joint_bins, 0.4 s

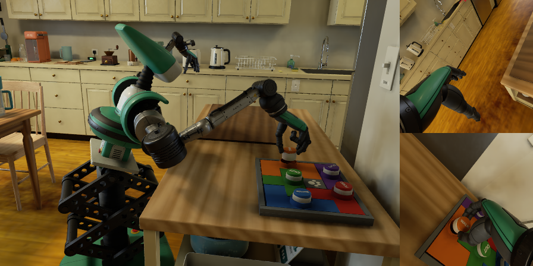R joints 121 97 -74 104 80 -82 23, 499 -527 938, 0 -1 -100, 95 -32 0, 36, tips 15 20 124, 24 71 125, 6 71 125, -10 43 56, -22 41 51. L joints 109 76 -38 91 64 -110 29, 510 510 1057, 0 0 -100, -87 -49 0, 96, tips 15 12 123, 21 -106 124, 4 -106 125, -12 -107 122, -28 -104 102. Torso joints 89. Base. Camera -79 -1268 1284, 33 89 -32, 94 -34 2

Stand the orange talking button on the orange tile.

124 129 125 127 131 132 128 56 128 128 128 128 128 128 128 128 128 128 128 128 128 128 128 128 128 128 128 128 128 128 255 128 128 128 128 128 128 128 128 128 128 128 128 128 128 128 128 128 128 128
